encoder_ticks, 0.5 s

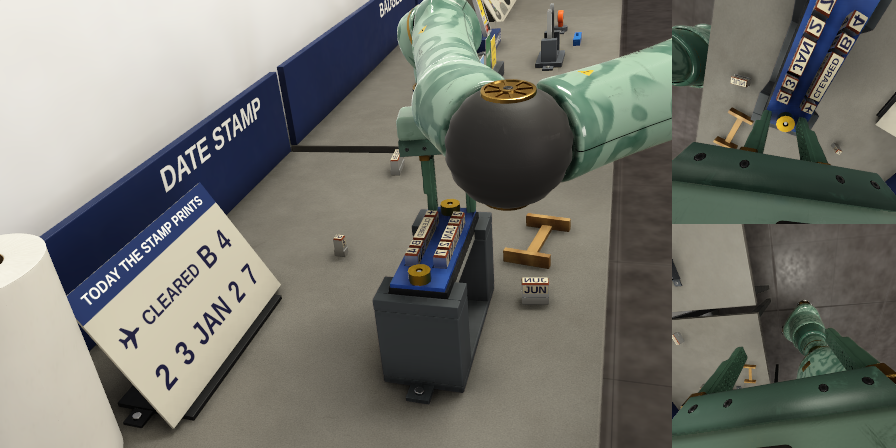R joints 141 39 -105 104 -94 120 -115, 388 -181 363, 0 -1 -100, -71 -71 1, 110. L joints 50 88 -42 125 130 -116 -148, 330 406 144, -1 0 -100, 69 73 -1, 36. Torso joints 397. Base. Camera -256 892 535, 78 -42 -47, -54 -83 -14
3650,2497,849,3227,981,3417,744,110,2616,3052,1574,3474,3529,728,362,36,397,0,0,2048

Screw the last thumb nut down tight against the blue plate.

3650,2497,849,3227,981,3417,744,110,2632,3053,1586,3473,3559,702,636,36,397,0,0,2048
